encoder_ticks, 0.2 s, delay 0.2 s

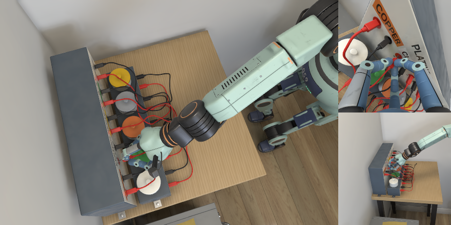R joints -18 38 68 139 -21 -73, 756 199 197, 76 4 -65, 37 -85 38, 7, tips 0 -14 145, 6 4 143, -12 7 146. Torso joints 229. Camera 668 385 1026, -6 -33 -94, -97 22 -2
1841,2485,2822,3625,1815,1220,7,0,-14,145,6,4,143,-12,7,146,229

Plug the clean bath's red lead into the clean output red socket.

1842,2490,2812,3633,1813,1212,0,0,-6,142,2,1,141,-4,-2,140,229
